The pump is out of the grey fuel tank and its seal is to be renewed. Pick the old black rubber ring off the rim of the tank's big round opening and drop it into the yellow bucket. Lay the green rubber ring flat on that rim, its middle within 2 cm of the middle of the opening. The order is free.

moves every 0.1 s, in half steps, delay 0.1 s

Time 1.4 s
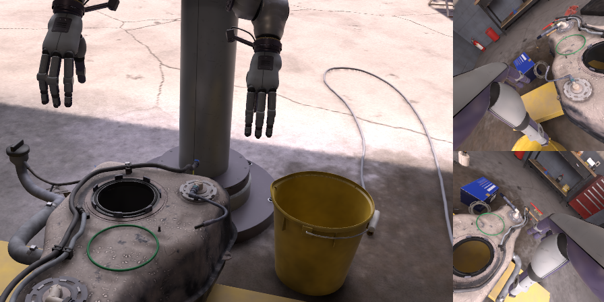C529 R421604505500600500492500400106t516488636i528615637m505616638r482616634 L520623518500600500507500600106t517512636i528385637m506384638r482384634

hold
Lm500501500
Lm500519500r501510502
Lm500542495r504541499
Lm500565476r506569479
Li500501500m500560461r505570459
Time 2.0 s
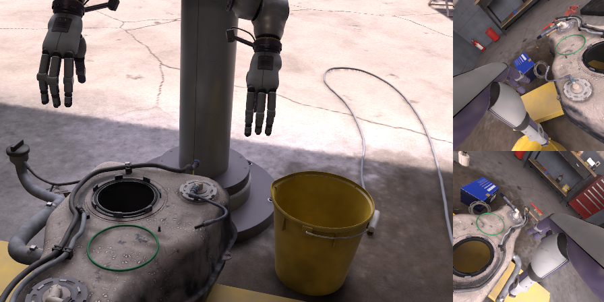C529 R421604505500600500493500400106t516488636i528615637m505616638r482616634 L520623518500600500507500600090t517512636i528385637m505426633r486423633

Lr503543463
hold
Lm500504494r500505490
Lr500504491
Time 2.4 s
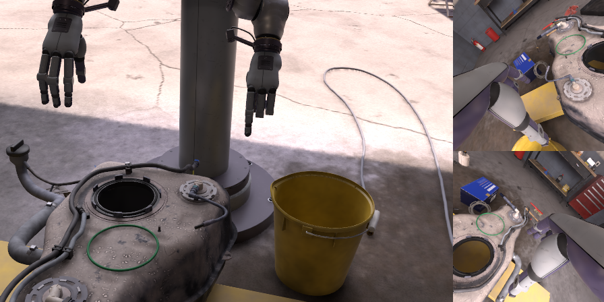C529 R421604505500600500493500400106t516488636i528615637m505616638r482616634 L520623518500600500507500600071t517512636i528386637m505463599r489467596

Rm500498500 Lr500503493
Rm500480500r501490502
Rm500458495r504459498
Rm500436476r506431479
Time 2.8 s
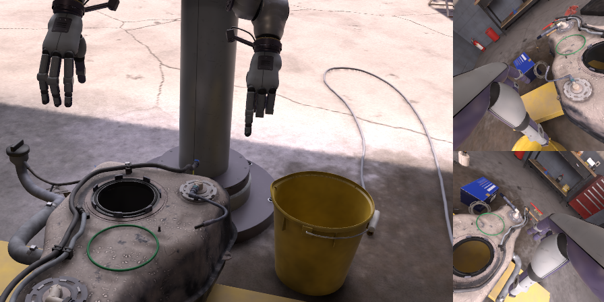C529 R421604505500600500493500400101t516488636i528615637m506596638r484603636 L520623518500600500507500600071t517512636i528386637m506464599r489470589

Rm500440461r505431459
Rr503457464
Rr501482473
Rr500494486
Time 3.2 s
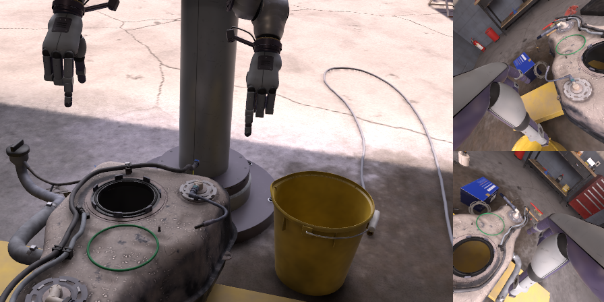C529 R421604505500600500493500400072t517488636i528615637m506537600r489534596 L520623518500600500507500600071t517512636i528386637m505464599r489470589

Ri500499500r500497492 Li500501500
R500506496500498500500t500506501i499494501m500500499 L492504498500504500500t500494501i499509501
R499514486499496497500t500511501i499488501 L480508496500508500500t500489501i499515501
R498520478499492497500t500512501i499486501 L467512493500514500500t500488501i499514501
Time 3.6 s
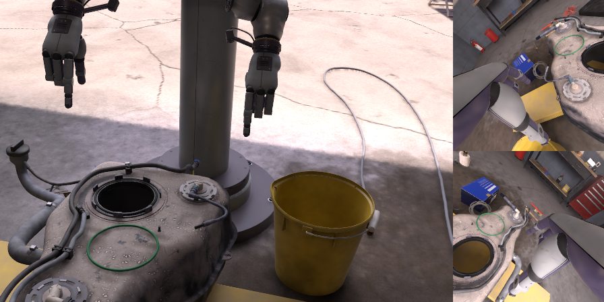C529 R421605504501600499494500400063t517493637i528609638m505536599r489531589 L518623518500600500510500600061t517507637i527394638m505464599r489470589

R499524472499490497500t500512500i499488500 L458516493501518498500t500488500i499512498
R500530470499490497500t500510499i499490497 L452520492503520499500t500490499i499511490
R499532465497490496500t500510493i499490490 L449520490502520501500t500490493i499512482
R501534462498488495500t500508492i500494492 L447522489500522500500t500489485i499512478
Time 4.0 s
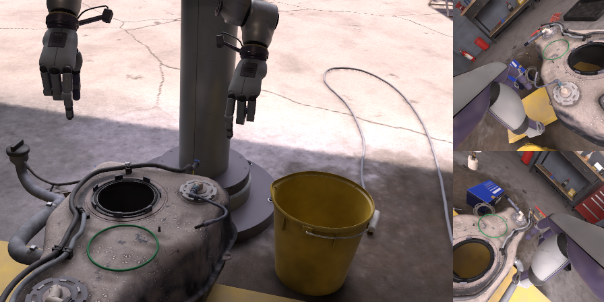C529 R421611497503600499502499400040t517508636i526593635m506536598r489531589 L508627516501600501524499597039t517492636i526411630m506464599r489470589

R499536461498486495500t500505491i500495490 L447522489500522500500t500487481i499511485
R499538461498486495500t500503492 L444520490503522499500t500489485i499510492
R499538461497486496500t500506498i499494499m500499499r500499498 L446520491503522499500t500489490i499510498
R498536462497486496500t500501498i500499500m500500501r500500499 L444522490502522501500t500491494i499511499
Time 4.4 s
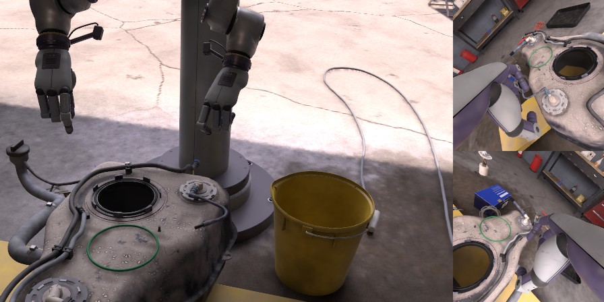C529 R421619489506600499512498401031t517514625i526588626m505536598r489531588 L496632514502600502540498592017t517477616i525424614m505464599r489470589

R499532465497488496500t500499498i500501499m500500501 L447522489500522500500t500490497i499512500
R500528468497492496500t500498498m500500501r500500501 L445520488500522500500t500489498i500505500
R501524473497494496500 L447520489502522501500t500490499i500504500
R500520479 L447522489502522501500t501498498i500504497m500501498r500500498
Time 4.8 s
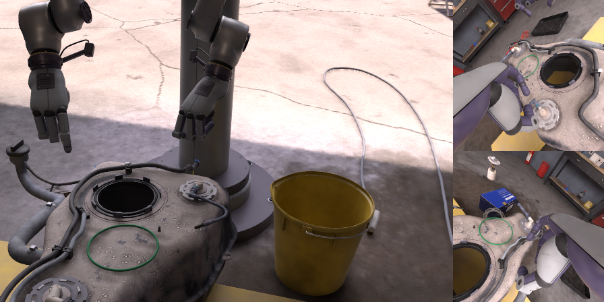C529 R421626482509600499520497402032t517514624i526588625m506536599r489531588 L484637511503600502555497584000t517465613i524434614m505464599r489470589

R499516481 L447522489500522500500t500504500i500502500m500500499r500500499
R500510488 L449524490500522500500t500501500m500499500
R500504496 L449528490502524501500t499498501m500499501r500500501
L452532492502522501500t500496500
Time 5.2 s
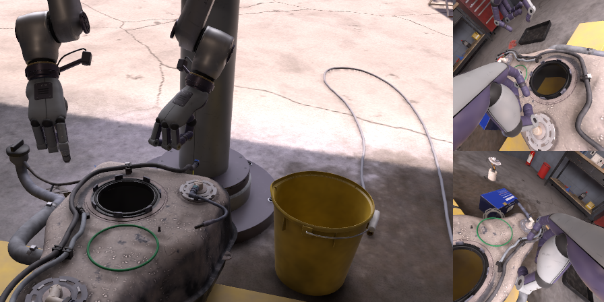C529 R421628479509600498520497402032t517514624i526589625m506536599r489530588 L472642509504600503568495573000t517465613i524436614m505463598r489470588

L455536491500522500500t500497499i500503498m500501500r500500499
L461542492500522500500t501492496i499509494m500502495r500501496
L469546494502520501500t500498499i500502499m500501500r500500499
L480544496500514500500t500500501i500497502m500499501r500500501
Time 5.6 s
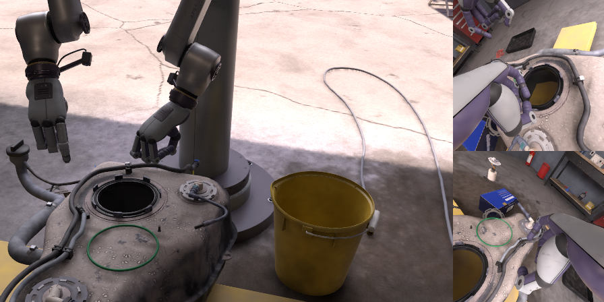C529 R421628479509600498520496402032t517514624i526589625m506536599r489530588 L464651508505600504579494561000t518459610i524442610m505465596r489470586

L488542498499506502500m500499503
L494538499
L500530500t500501501
L501518498
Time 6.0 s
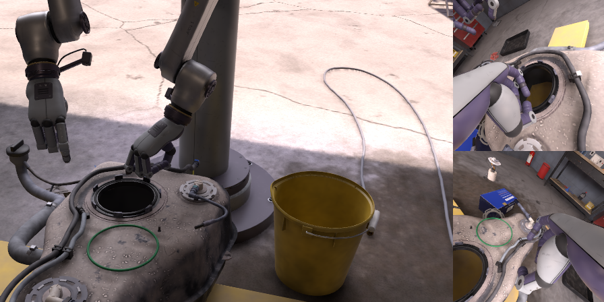C529 R421628479509600498520496402032t517514624i526589625m505536599r489530588 L462659507504600503581495559000t517461612i524436614m505464599r489470588

L500508500
hold
hold
Lm500502501
Lm500497508
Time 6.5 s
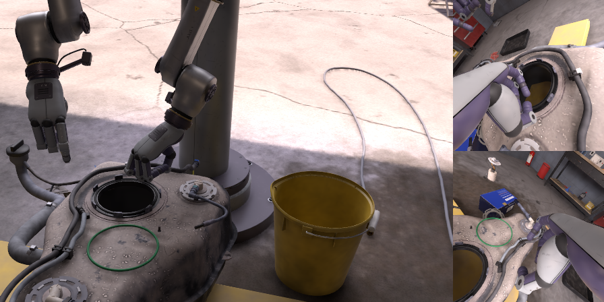C529 R421628479509600498520496402032t517514624i526589625m506536599r489530588 L462660507504600503581495559000t518462613i524436614m506464599r489470588

Lm500491512
Lm500491512
Lm500490512
Lm500489511
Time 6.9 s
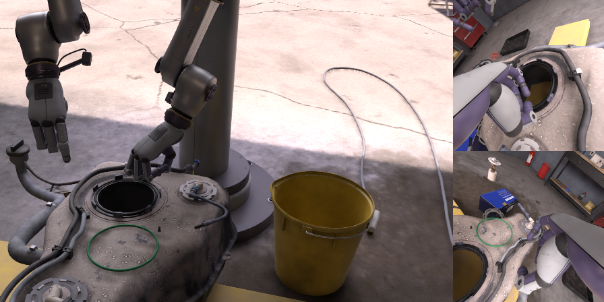C529 R421628479509600498520496402032t517514624i526589625m506536599r489530588 L462660507504600503581495559000t518462613i524436614m506457611r489470588

Lm500488511
Lm500487510
Lm500487509
Lm500486508
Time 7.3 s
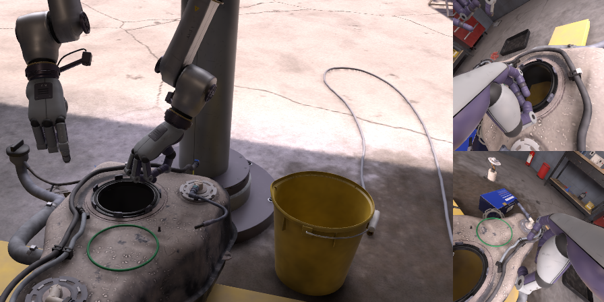C529 R421628479509600498520496402032t517514624i526589625m505536599r489530588 L462660507504600503581495559007t518462613i524436614m505441624r489470588

Lm500485508
Lm500484507
Lm500484506
Lm500483504
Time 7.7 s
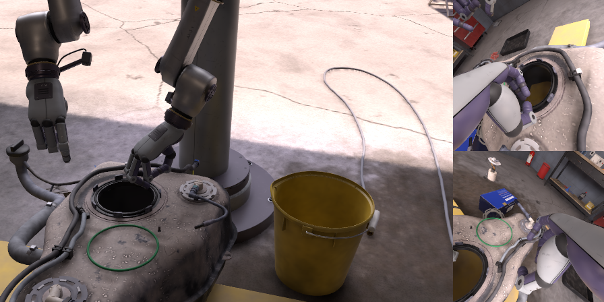C529 R421628479509600498520496402032t517514624i526589625m506536599r489530588 L462660507504600503581495559016t517462613i524436614m505422633r489470588

L500504500m500485504
L502508501m500489503
L502510501m500494502
L502510501
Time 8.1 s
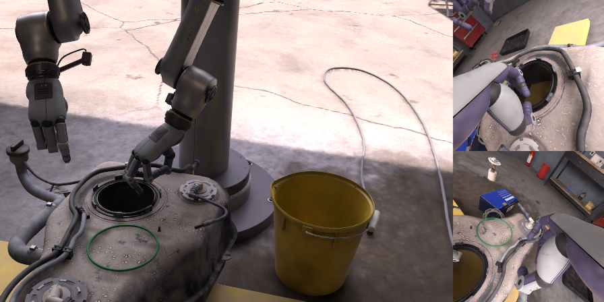C529 R421628479509600498520496402032t517514624i526589625m505536599r489530588 L463662507504600503581495559024t517462613i524436614m506406637r489470588

L502510501
L500510500
L500510500
L502510501
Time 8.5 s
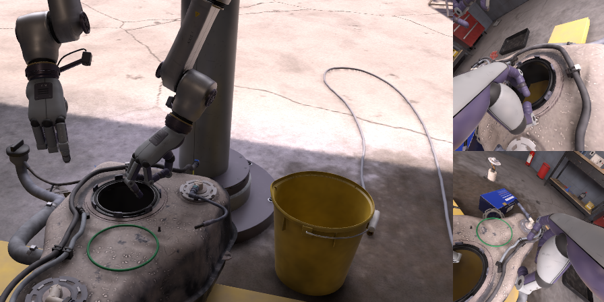C529 R421628479509600498520496402032t517514624i526589625m505536599r489530588 L463664507504600503581495559024t517462613i524436614m506406638r489470588

L503510499
L502510501501500498500
L502510501
L500508500
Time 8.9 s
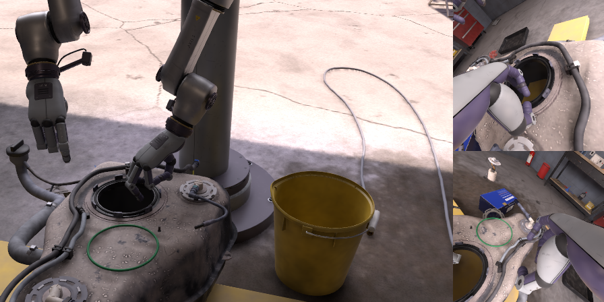C529 R421628479509600498520496402032t517514624i526589625m506536599r489530588 L463666508505600503581494559024t517462613i524436614m505406638r489470588

L500508500
L500508500
L500508500
L500508500
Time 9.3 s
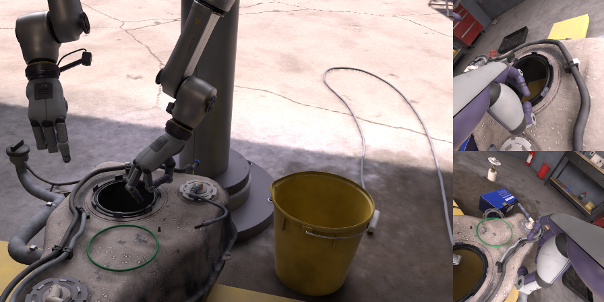C529 R421628479509600498520496402032t517514624i526589625m505536599r489530588 L463668508505600504581494559024t517462613i524436614m506406638r489470588

L500508500
L500508500
L500510500
L500510500
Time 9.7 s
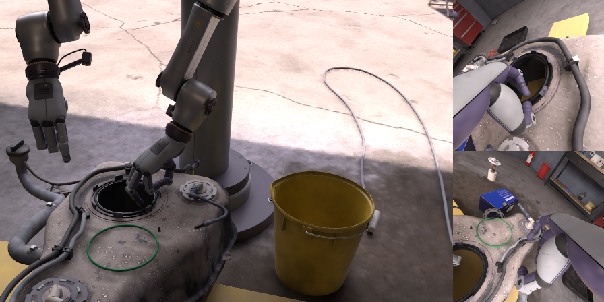C529 R421628479509600498520496402032t517514624i526589625m505536599r489530588 L463670508505600503581494559024t517462613i524436614m505406638r489470588

L500500500
hold
hold
hold
hold
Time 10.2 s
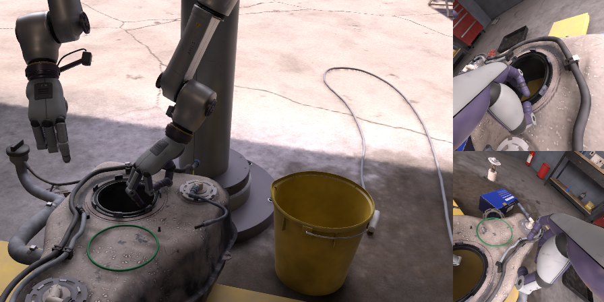C529 R421628479509600498520496402032t517514624i526589625m506536599r489530588 L463670507505600503581494559024t517462613i524436614m506406638r489470588

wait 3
L500498500499500502500
L502498501
L505500503
L506500506
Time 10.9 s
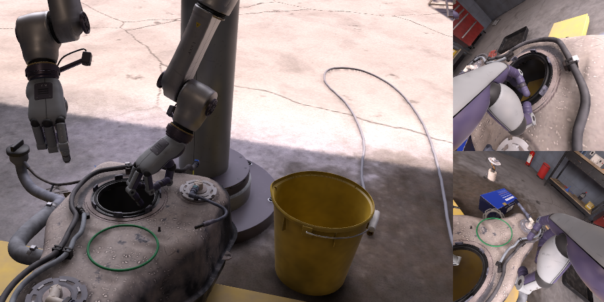C529 R421628479509600498520496402032t517514624i526589625m506536599r489530588 L463669508504600503581495559024t517462613i524436614m505406638r489470588

L508500507
L509500505
L500500500
L497502498
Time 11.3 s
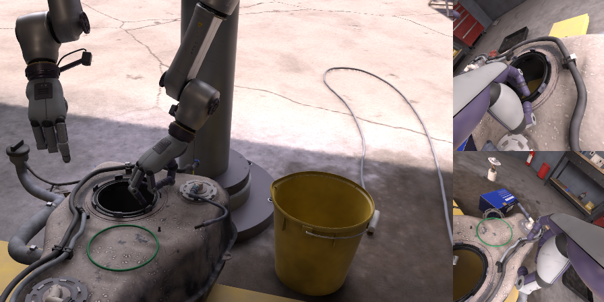C529 R421628479509600498520496402032t517514624i526589625m506536599r489530588 L465669508504600503581495559025t517462613i524434615m505406638r489470588

hold
L500500500
hold
hold
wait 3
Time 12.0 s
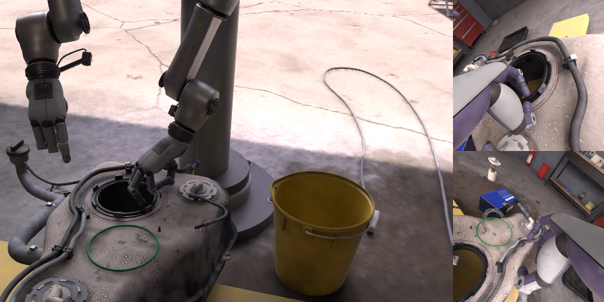C529 R421628479509600498520496402032t517514624i526589625m506536599r489530588 L464669508504600503581495559024t518462613i524436614m505406638r489470588

hold
L500498500
L498494499
L498492499
L500490500
L502492501
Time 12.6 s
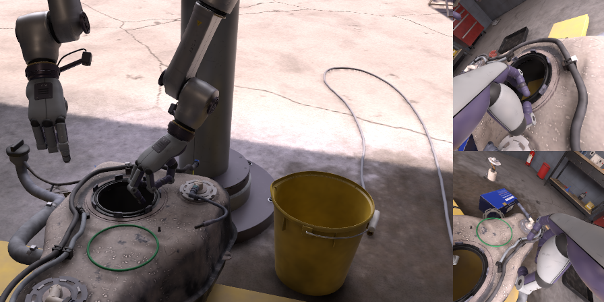C529 R421628479509600498520496402032t517514624i526589625m505536599r489530588 L464668508504600503581495559025t517462613i524436614m506406638r489470588

L503498502
hold
L502504501
L500506500
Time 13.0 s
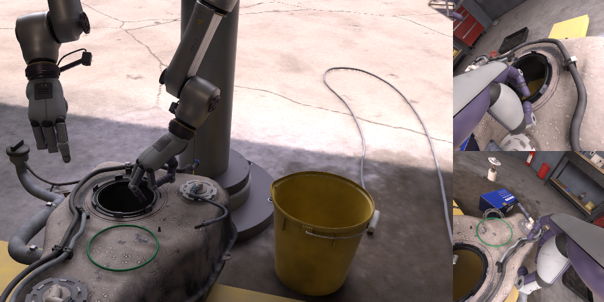C529 R421628479509600498520496402032t517514624i526589625m505536599r489530588 L465668509504600503581495559024t517462613i524436614m505406638r489470588

L500508500
L500506500
L500506500
L500506500
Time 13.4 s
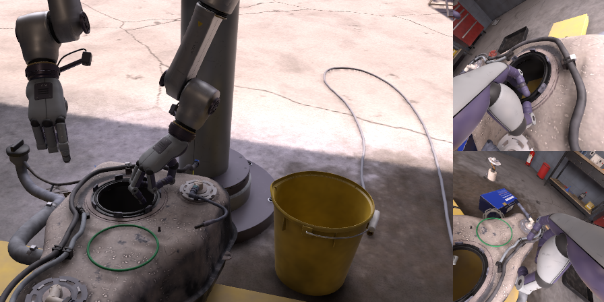C529 R421628479509600498520496402032t517514624i526589625m505536599r489530588 L465669509504600503581495559024t517462613i524437614m506406638r489470588

L500500500
hold
hold
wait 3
L503500502
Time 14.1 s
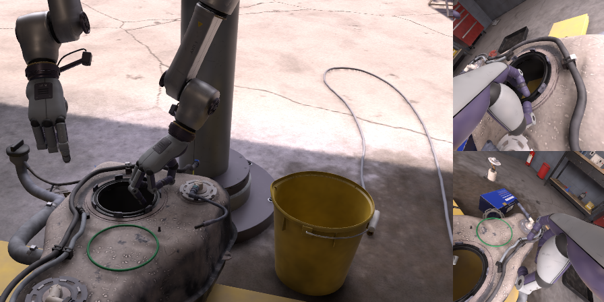C529 R421628479509600498520496402032t517514624i526589625m506536599r489530588 L465669509504600503581495559024t517462613i524437614m505406638r489470588

L505502503
L505502503
L504500505
L504498505
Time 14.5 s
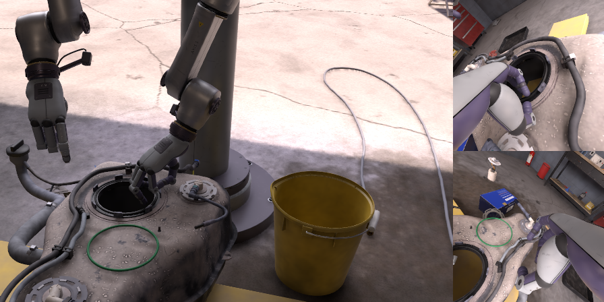C529 R421628479509600498520496402032t517514624i526589625m506536599r489530588 L465669509504600503581495559025t517462613i524435615m505406638r489470588

L503496504
L503492504
L503486504
L501484503
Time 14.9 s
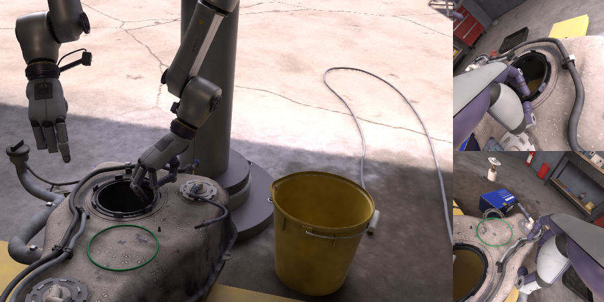C529 R421628479509600498520496402032t517514624i526589625m506536599r489530588 L466667509504600503581495559026t518462613i524433616m505406638r489470588

L501484503
L501486503
L501486503
hold
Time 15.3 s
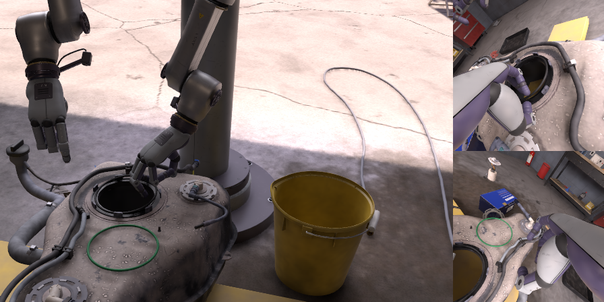C529 R421628479509600498520496402032t517514624i526589625m506536599r489530588 L465663509504600503581495559026t517462613i525433616m506406638r489470588

hold
L503500504
hold
Lt504502505
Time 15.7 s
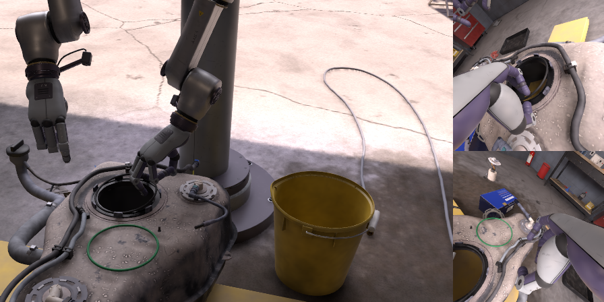C529 R421628479509600498520496402032t517514624i526589625m505536599r489530588 L465663509504600503581495559026t517462613i525432616m505406638r489470588

Lt509491509
Lt508492509
Lt505492509
Lt502492507
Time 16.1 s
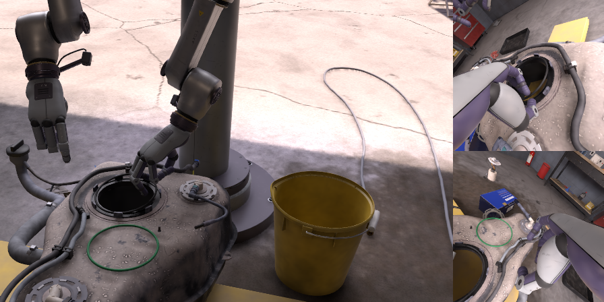C529 R421628479509600498520496402032t517514624i526589625m505536599r489530588 L465663509504600503581495559019t526455624i525432616m505406638r489470588

Lt501493507
Lt500495506
Lt499504507
Lt498509507
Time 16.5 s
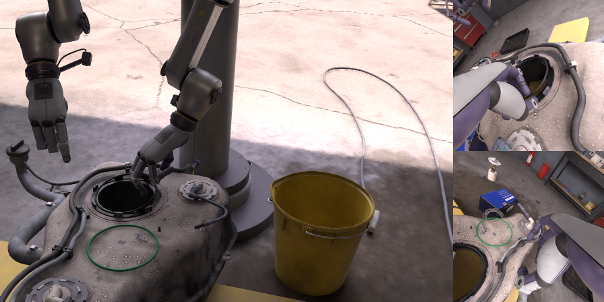C529 R421628479509600498520496402032t517514624i526589625m506536599r489530588 L465663509504600503581495559015t526450633i525432616m505406638r489470588

hold
hold
Lt504475487
Lt504471485
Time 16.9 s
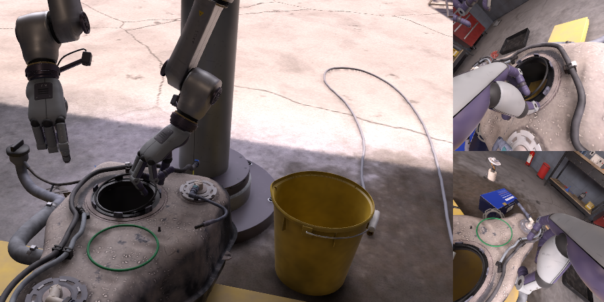C529 R421628479509600498520496402032t517514624i526589625m506536599r489530588 L465663509504600503581495559018t525453636i525432616m505406638r489470588

Lt504475486
Lt502477483
Lt503470474
Lt503469474
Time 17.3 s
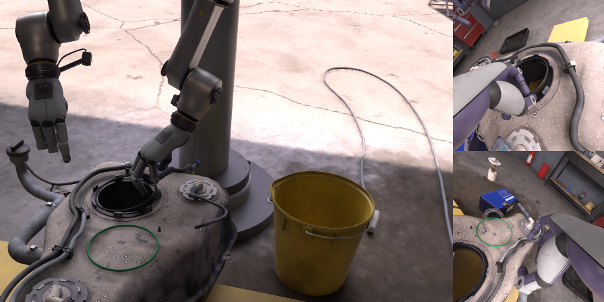C529 R421628479509600498520496402032t517514624i526589625m505536599r489530588 L466663509504600503581495559006t527441629i525430615m506406638r489470588

Lt505471476
Lt505474478
hold
hold
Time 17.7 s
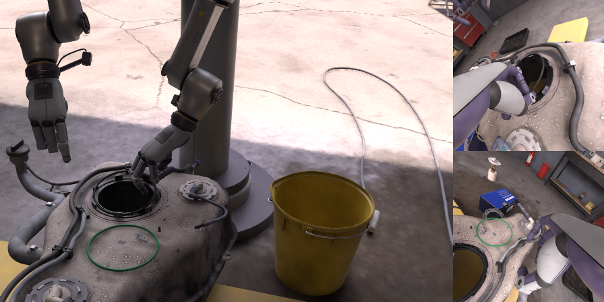C529 R421628479509600498520496402032t517514624i526589625m506536599r489530588 L466663509504600503581495559005t530438628i525428615m506406638r489470588

L495496497
L492492493
L492484493498500499500
L491474491
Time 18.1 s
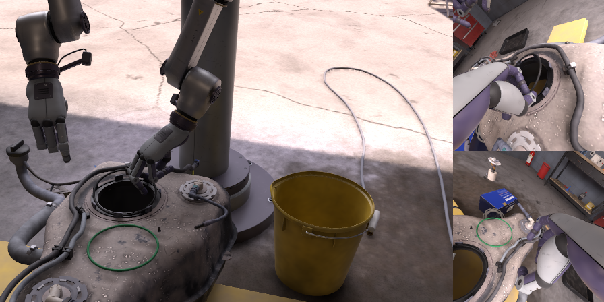C529 R421628479509600498520496402032t517514624i526589625m506536599r489530588 L465662509504600503581495559004t530438628i525429615m506406638r489470588

L490464490
L491454488
L491436491
L496420495
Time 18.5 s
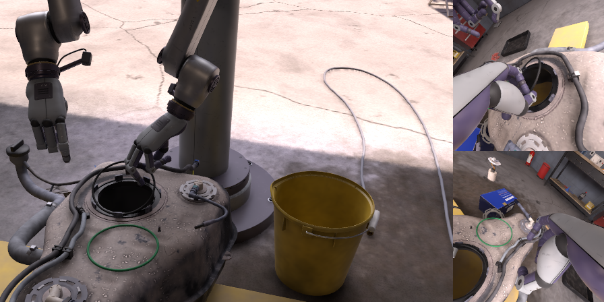C529 R421628479509600498520496402032t517514624i526589625m506536599r489530588 L463652508504600502581495559004t532438627i525428616m506406638r489470588

L502404501
L511394504503496499500
L534400512503488499500
L558416523503482499500
